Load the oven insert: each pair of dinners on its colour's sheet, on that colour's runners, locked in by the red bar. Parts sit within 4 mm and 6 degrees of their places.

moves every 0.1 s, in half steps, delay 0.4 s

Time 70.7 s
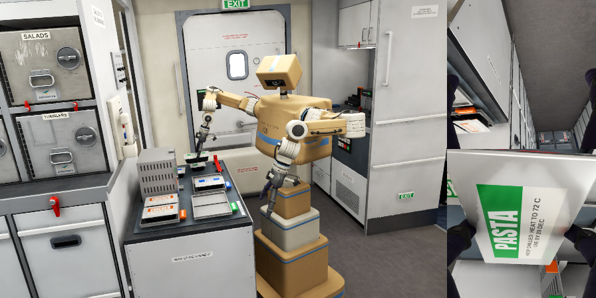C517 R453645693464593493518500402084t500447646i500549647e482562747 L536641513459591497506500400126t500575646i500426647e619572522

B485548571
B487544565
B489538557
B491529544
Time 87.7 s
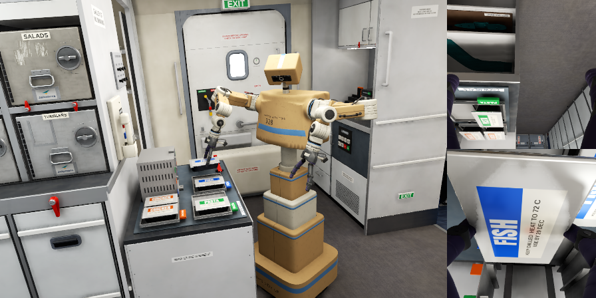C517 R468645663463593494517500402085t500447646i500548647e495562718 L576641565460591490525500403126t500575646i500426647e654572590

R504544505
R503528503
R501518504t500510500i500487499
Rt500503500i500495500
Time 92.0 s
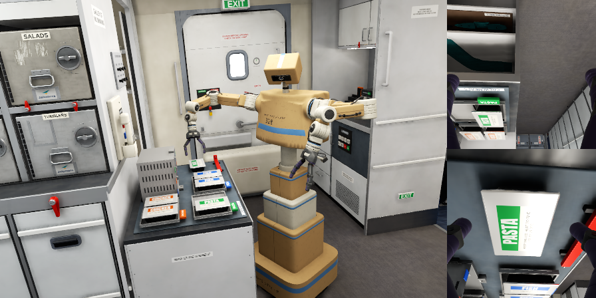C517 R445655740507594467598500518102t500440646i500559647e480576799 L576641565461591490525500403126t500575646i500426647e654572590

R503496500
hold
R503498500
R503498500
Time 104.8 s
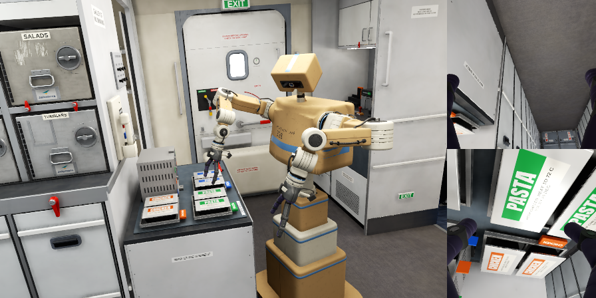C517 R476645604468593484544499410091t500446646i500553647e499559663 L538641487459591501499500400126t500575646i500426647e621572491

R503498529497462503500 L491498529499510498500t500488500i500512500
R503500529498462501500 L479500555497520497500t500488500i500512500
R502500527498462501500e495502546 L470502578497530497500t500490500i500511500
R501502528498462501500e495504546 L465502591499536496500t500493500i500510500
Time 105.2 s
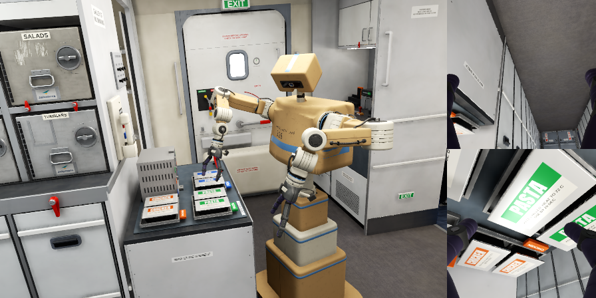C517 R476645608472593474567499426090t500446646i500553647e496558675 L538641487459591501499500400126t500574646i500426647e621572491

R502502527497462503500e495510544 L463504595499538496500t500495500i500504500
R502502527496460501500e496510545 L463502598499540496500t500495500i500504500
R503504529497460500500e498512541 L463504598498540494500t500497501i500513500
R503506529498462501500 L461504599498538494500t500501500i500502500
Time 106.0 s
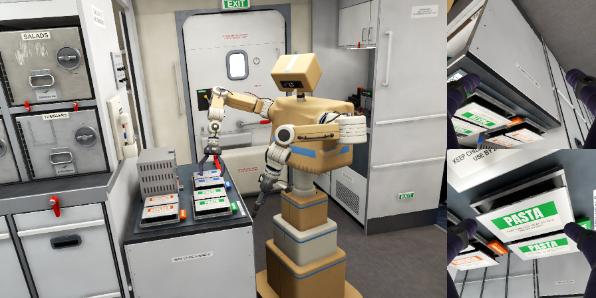C517 R477646619489591460596499472090t500446646i500553647e494560696 L526644519468594514456498410087t500554647i500451647e601567494

R502518527497462500500 L464520594497536497500
R502520524497462500500 L463526595496538498500
R502520524497462500500e494528505 L463532595496538498500
R504520523497464500500 L465532591497536497500
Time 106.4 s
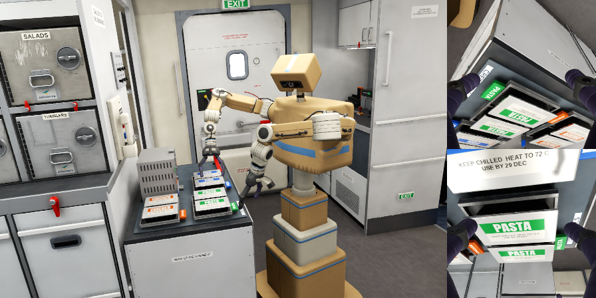C517 R478649623500590456600500500090t500446646i500553647e494563703 L518646540477595521433500426089t500554646i500448647e584566502

R503518519497468500500 L473526576497530497500
R502512514498476501500 L481518555497522500500
R505504506500488500500 L492508525498510501500
L501502507
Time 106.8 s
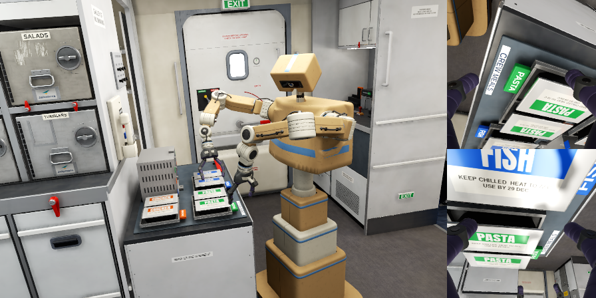C517 R478654629512589456596500527090t500446646i500553647e493567706 L510653559485596523415500447090t500554646i500447647e568567515

R504498499
hold
hold
hold
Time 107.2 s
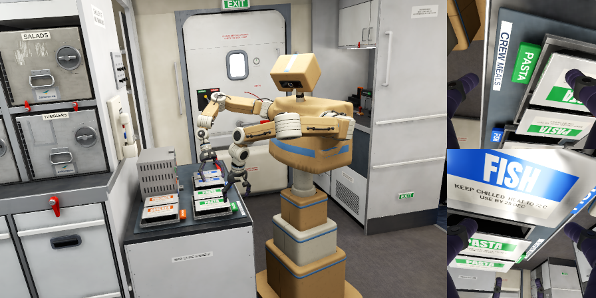C517 R479656631519588457591500541090t500446646i500553647e492569705 L506656569490597523409500459090t500554646i500447647e559569526

R503496497 L503498497
hold
hold
hold
B500499499
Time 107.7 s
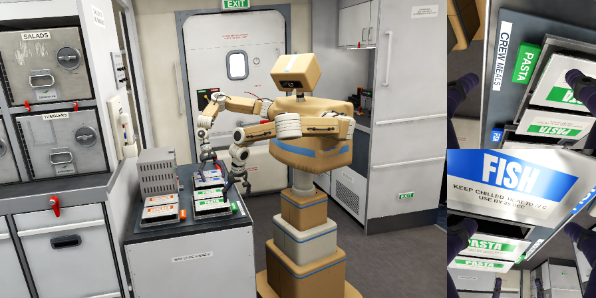C517 R478657631519588457592500540090t500446646i500553647e492569705 L506656569489597523409500459090t500554646i500447647e559569526

B502493490
B506481473
B509469455
L497498508 B511460443
B512456438
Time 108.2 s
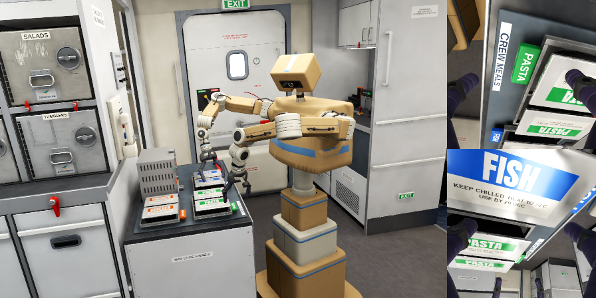C517 R479656631519589457592500540090t500446646i500553647e492569705 L506656569489597524409500459090t500554646i500447647e558569526

B512459441
B510466451
B506478468
hold
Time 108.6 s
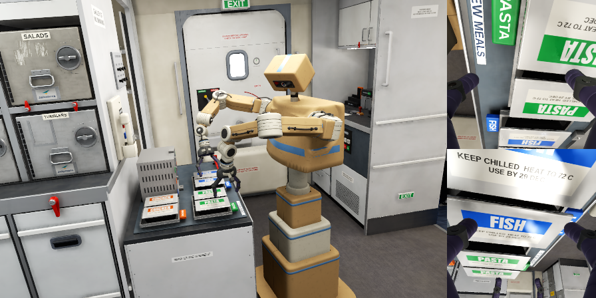C517 R472656654514589456596500529090t500446646i500553647e494569726 L492657589492597525405500469090t500554646i500447647e539569541

hold
hold
hold
hold
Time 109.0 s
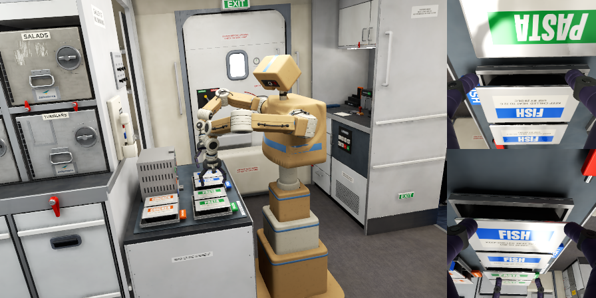C517 R467657683507588454599500516090t500446646i500553647e500569751 L478656616496597525401500483090t500554646i500447647e518569560

hold
hold
hold
R503518495 L503518503
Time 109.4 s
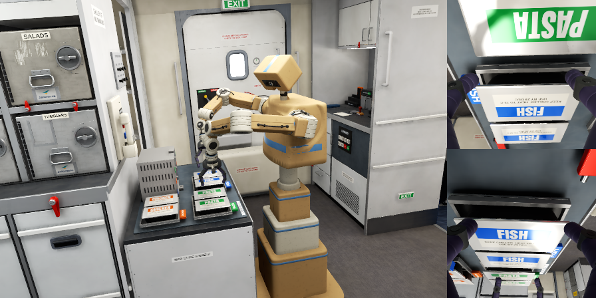C517 R468656683507589454599500516090t500446646i500553647e500569751 L479656616496597526401500483090t500554646i500447647e518569561

R505542493 L501542510501502502500
R505560490e485548489 L500560513
R504560489e485550486 L501560510
R504548489e487538485 L502548509
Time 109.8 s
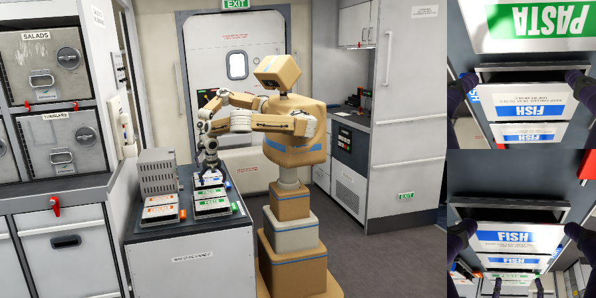C517 R468656683507588454599500515090t500446646i500553647e500569751 L478657616496597525401500483090t500554646i500447647e518569561

R505528488e490526488 L501528510
R507512486e492514488 L502512511
R507502486 L502502511
R505496485 L499498511
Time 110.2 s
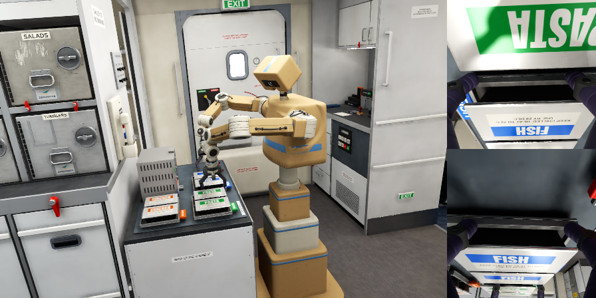C517 R468668682508589454599500516090t500446646i500553647e498577749 L478668618496597526401500484090t500554646i500447647e516577564

R504496483 L499496514
R504496483
L502496514
Li500501499
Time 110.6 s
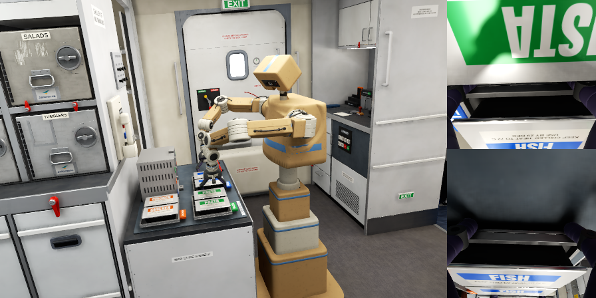C517 R468672680507589454599500515090t500446646i500553647e497580748 L478672620496597525401500484090t500554646i500447647e515580566

Rt500501501
R505492485i500501500 L502492514
R505478485496500501500 L500478513504500502500
R501462483494500502500t500501500 L498464513508500503500i500500501
R491460484491498502500 L488460513515500505500
R483468486490498501500 L479468513524500506500
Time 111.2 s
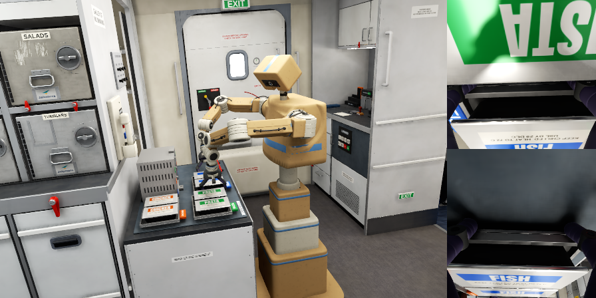C517 R468672680507589455599500515090t500446646i500553647e496580747 L478672620496597525401500484090t500554646i500447646e515580567

R477476485487498500500 L472478511529502507500
R476478484487500500500 L471482509532502507500
R477480485487500500500i500499500 L471482512532502507500
R477480485487498500500 L474482512529502507500
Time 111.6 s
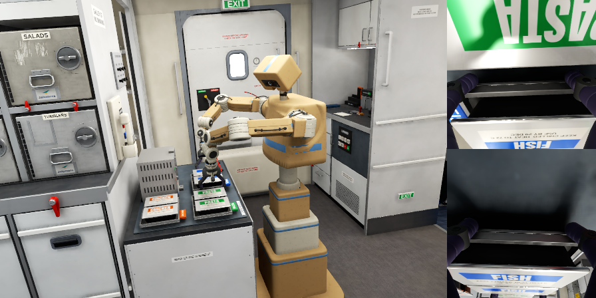C517 R466668680506588453599501515090t500447646i500553647e497578749 L476667620494595530401499484090t500553646i500446646e516578564

R483484486490498501500i500499500 L479482513524500506500i500501500
R490486485493498501500 L485484513520500504500i500501501
R497488484
R503490485496498501500
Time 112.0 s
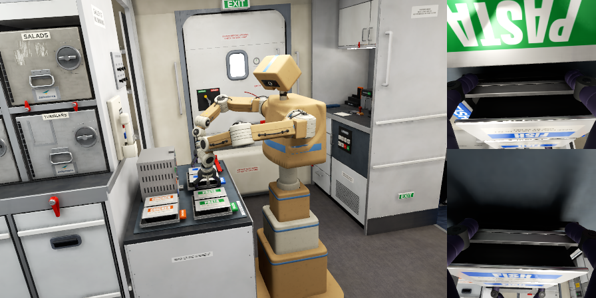C517 R460665680506585447599501514090t500447646i500554646e497579749 L469665620491588548401499485090t500553646i500447646e518582556

hold
Li500502500
Ri500500501
R501492483 L496492514
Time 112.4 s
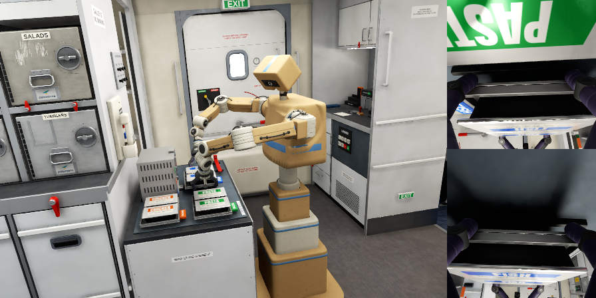C517 R457664680507583445599502515090t500446646i500553646e497579748 L467664620490583555401499484090t500554646i500447647e519585553

R483492480 L478494511505500503500
R462494480498500501500 L458496509507500502500t500500501
R448494479500502500500t500501500 L444496506506496500500
R448494479499508498500 L444494503503490500500
R464492486497520500500i500499501 L465494499503478500500
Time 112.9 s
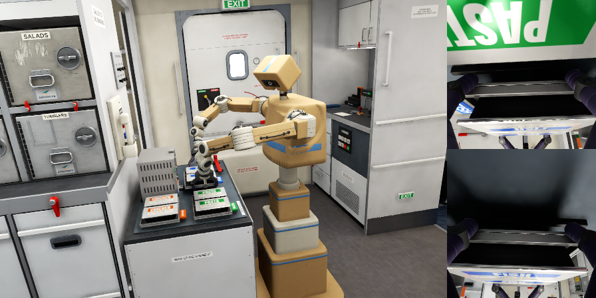C517 R457664680507583444599502515090t500446646i500553646e497580748 L466664620490583555401498485090t500554646i500447646e519585553

R486492496497532503500 L487494498504468502500
R496490501498538510500t500499500 L497492497501462507500t500500499i500503501
R494486500499538514500 L496488498498462513500
R493484498499538517500 L494484500496462517500i500499501
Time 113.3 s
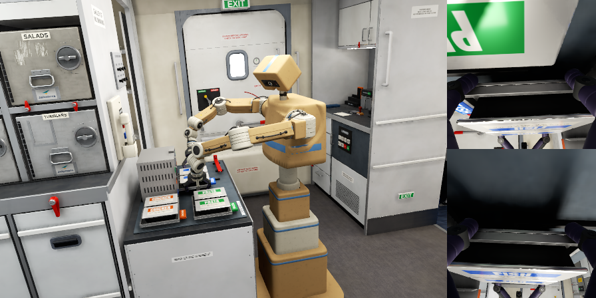C517 R447665679507583445599500513090t500447646i500554647e493581738 L456665619489582556402499483091t500554647i500446646e516587562

R493484495498536520500i500502500 L493484498494462518500i500496501
R488482495500536521500i500504499 L489484499494462518500i500493500
R481482493501536520500i500505499e502498506 L483484499493464516500i500490500
R469482492503536519500i500507499e491496487 L472484498490464516500i500489500
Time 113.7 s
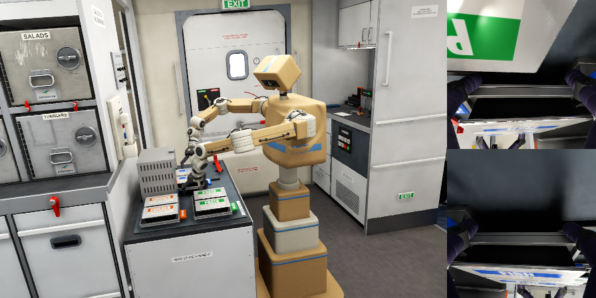C517 R443664681490583446599507491088t500447646i500551647e496582747 L454665615474582551408494462085t500554646i500452647e519588554

R460484490504536517500i500509499 L459484495492464515500i500487499e483496538
R447484487502538511500i500510499 L448486492495462512500i500486499e479494549
R443488486499538508500i500512499 L443488491498462507500i500485498e478502558
R450490485498534504500i500513499 L451490495500468503500i500485498
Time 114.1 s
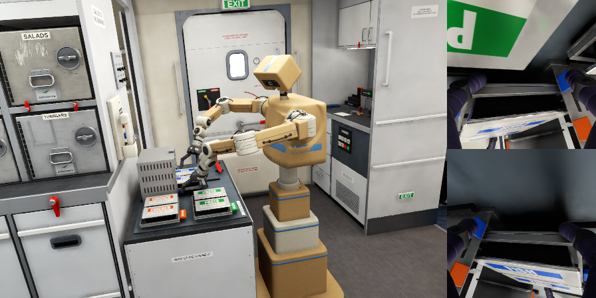C517 R440663683466581453593521469084t500446646i500547647e499582753 L450663613453580537421481442082t500554646i500455647e521588550

R464490486497526503500i500515499 L465490499501474502500i500485498
R481492490497514503500i500516498 L482492500i500485498
R495494497i500516498 L496494498i500484497
R500496506i500516497 L503498492
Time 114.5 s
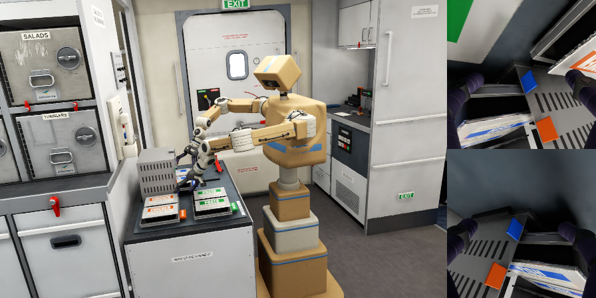C517 R429661683449579466581530449084t500446646i500546647e496582747 L440662609441578519439471426085t500554646i500452647e518588557

R500498513i500515497 L508500485i500487497
R500500516 L508500482
R502500514i500506499 L505500485i500496499
R501498510500502500500i500494501 L504500489i500507501
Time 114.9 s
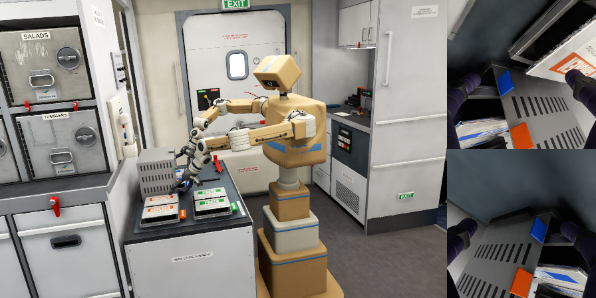C517 R423661684445578472575531441088t500446646i500550647e495583743 L435662607439578512447471421089t500553646i500448647e516588562

Ri500490502 L503498495i500510502
Ri500490502 Li500509501
Li500506501
hold
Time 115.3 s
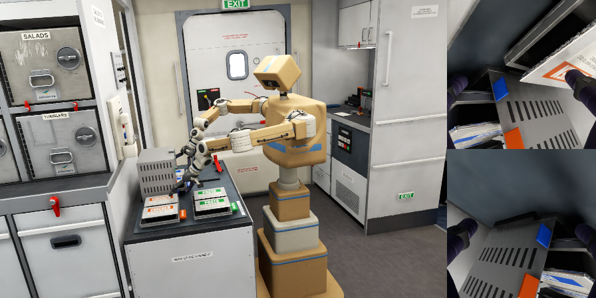C517 R423661687444578471574531440101t500446646i500564645e496583746 L436662604438578513447471420101t500553646i500436645e517589559

hold
R503496500
L503496500
hold
